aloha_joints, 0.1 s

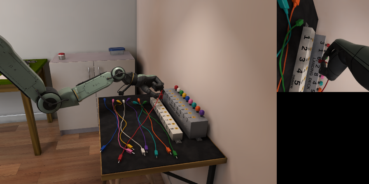R joints -15 24 84 -29 -43 -36, 826 82 92, 61 -62 -50, 75 65 10, 0, tips 21 43 128, 24 68 132, 8 54 75, -13 52 67. Torso joints 538. Base. Camera 443 -872 529, 24 90 -38, 97 -25 0
[-0.255, 0.419, 1.463, -0.515, -0.746, -0.636, 0.00, 0.021, 0.043, 0.128, 0.024, 0.068, 0.132, 0.008, 0.054, 0.075, -0.013, 0.052, 0.067, 0.538, 0.000, 0.000, 0.000]

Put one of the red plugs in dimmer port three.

[-0.253, 0.410, 1.410, -0.541, -0.682, -0.596, 0.00, 0.026, 0.064, 0.117, 0.029, 0.047, 0.118, 0.008, 0.053, 0.076, -0.013, 0.051, 0.068, 0.538, 0.000, 0.000, 0.000]
